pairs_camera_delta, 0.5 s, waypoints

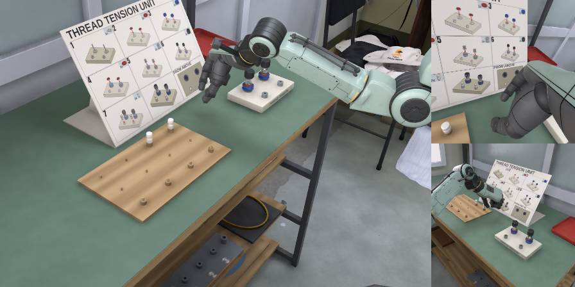R -28 -138 1244, -44 75 49, -19 -61 77, 22, tips 19 28 149, 20 85 150, 8 52 89, -13 48 80. Camera 721, 6 -80 -59

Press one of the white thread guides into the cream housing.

position x=-60 y=+56 z=-42 rotation rx=-2.4 ry=+0.6 rz=+7.6 grip=+1 thumb thumb_x=+0 thumb_y=+0 thumb_z=+0 index index_x=+0 index_y=-1 index_z=+0 middle middle_x=+0 middle_y=+0 middle_z=+0 ring ring_x=+0 ring_y=+0 ring_z=+0
